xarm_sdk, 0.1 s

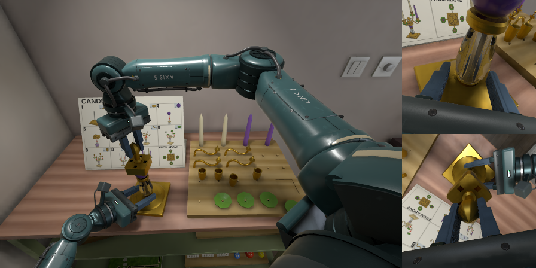R 503 -112 236, 1 0 -100, -31 95 -1, 26. L 502 -107 44, 28 -90 -33, -96 -29 0, 54. Base. Head -35 37. Camera 98 -50 568, 65 -46 -61, -58 -81 0
right.set_servo_cartesian([503.2, -112.1, 235.8, -179.6, 0.5, -162.2])
right.set_gripper_position(198)
left.set_servo_cartesian([501.7, -106.5, 44.1, -179.4, -70.8, -73.6])
left.set_gripper_position(420)
base.move(0.0, 0.0, 0.0)
head.move(-35.5, 37.3)

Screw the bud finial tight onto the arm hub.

right.set_servo_cartesian([504.7, -111.9, 233.8, -179.6, 0.5, -192.9])
right.set_gripper_position(6)
left.set_servo_cartesian([501.2, -106.2, 38.4, -180.0, -70.0, -73.1])
left.set_gripper_position(418)
base.move(-0.1, -0.2, 0.0)
